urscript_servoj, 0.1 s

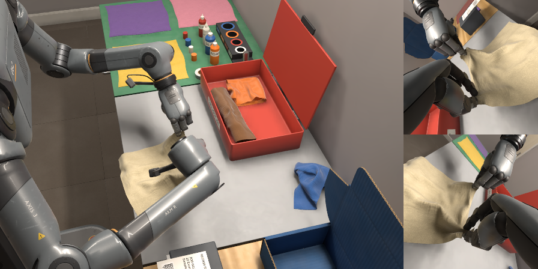R joints 15 53 -25 101 -100 59 118, 491 -145 83, 20 -1 -98, 19 98 3, 0, tips 15 39 123, 24 54 125, 6 45 63, -14 43 56. L joints 16 22 -20 100 -129 74 124, 488 15 82, 20 1 -98, -16 99 -2, 0, tips 17 -39 122, 24 -54 123, 6 -45 63, -14 -43 56. Torso joints 690. Base. Camera 300 -844 971, 20 67 -72, 96 -28 1
servoj([0.2591, 0.9163, -0.4431, 1.7709, -1.7467, 1.0278, 2.0656]) # right
rq_move(255) # right
set_thumb([0.015, 0.039, 0.123]) # right
set_index([0.024, 0.054, 0.125]) # right
set_middle([0.006, 0.045, 0.063]) # right
set_ring([-0.014, 0.043, 0.056]) # right
servoj([0.2794, 0.3759, -0.3571, 1.7533, -2.2494, 1.3002, 2.1659]) # left
rq_move(255) # left
set_thumb([0.017, -0.039, 0.122]) # left
set_index([0.024, -0.054, 0.123]) # left
set_middle([0.006, -0.045, 0.063]) # left
set_ring([-0.014, -0.043, 0.056]) # left
set_torso([0.690])
set_base([0.000, 0.000, 0.0000])

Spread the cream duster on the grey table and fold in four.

servoj([0.1723, 0.9621, -0.4120, 1.8773, -1.7624, 0.9645, 2.0268]) # right
rq_move(254) # right
set_thumb([0.018, 0.048, 0.120]) # right
set_index([0.024, 0.045, 0.121]) # right
set_ring([-0.013, 0.043, 0.056]) # right
servoj([0.1830, 0.4072, -0.3735, 1.8992, -2.3120, 1.2479, 2.2069]) # left
set_thumb([0.018, -0.045, 0.120]) # left
set_index([0.024, -0.049, 0.121]) # left
set_ring([-0.013, -0.043, 0.056]) # left
set_base([0.000, 0.000, 0.0003])
